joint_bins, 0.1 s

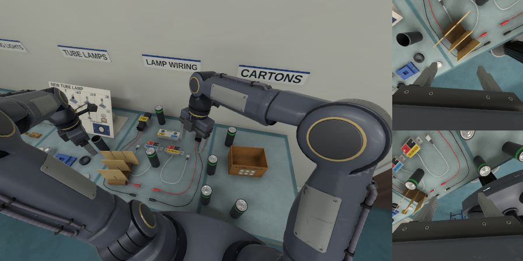R joints -39 43 8 77 -4 80 77, 367 121 335, -25 12 -96, -46 -89 1, 84. L joints 46 4 -2 98 -15 63 -76, 283 523 285, 0 -1 -100, -54 -84 1, 83. Torso joints 590. Base. Camera 47 21 800, 62 16 -76, 25 -97 0

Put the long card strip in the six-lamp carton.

125 139 128 120 135 123 139 177 129 133 128 130 127 122 115 175 128 128 128 128
